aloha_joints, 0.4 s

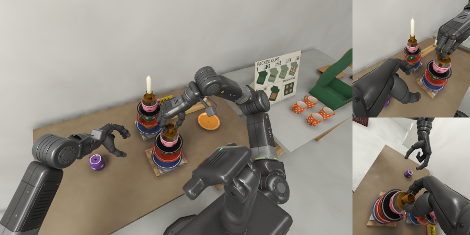R joints 129 35 -67 101 -69 82 -172, 462 -44 266, 0 0 -100, 38 92 0, 26, tips 15 27 125, 24 67 125, 6 67 125, -9 40 66, -22 40 59. L joints 126 58 -75 104 121 -69 34, 490 133 251, -29 -50 -82, -87 50 0, 60, tips 15 -9 124, 24 -84 126, 7 -84 125, -10 -41 66, -21 -39 59. Torso joints 96. Base. Camera 158 210 786, 48 -43 -76, -57 -81 10
[2.204, 1.014, -1.311, 1.820, 2.109, -1.197, 0.600, 0.62, 0.015, -0.009, 0.124, 0.024, -0.084, 0.126, 0.007, -0.084, 0.125, -0.010, -0.041, 0.066, -0.021, -0.039, 0.059, 2.250, 0.613, -1.167, 1.769, -1.205, 1.436, -3.001, 0.27, 0.015, 0.027, 0.125, 0.024, 0.067, 0.125, 0.006, 0.067, 0.125, -0.009, 0.040, 0.066, -0.022, 0.040, 0.059, 0.096, 0.000, 0.000, 0.000]

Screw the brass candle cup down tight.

[2.206, 1.014, -1.310, 1.819, 2.110, -1.199, 0.601, 0.62, 0.015, -0.009, 0.124, 0.024, -0.084, 0.126, 0.007, -0.084, 0.125, -0.010, -0.041, 0.066, -0.021, -0.038, 0.059, 2.247, 0.608, -1.162, 1.762, -1.203, 1.444, -3.002, 0.09, 0.015, 0.038, 0.122, 0.023, 0.063, 0.124, 0.006, 0.063, 0.123, -0.009, 0.040, 0.063, -0.021, 0.040, 0.056, 0.096, 0.000, 0.000, 0.000]
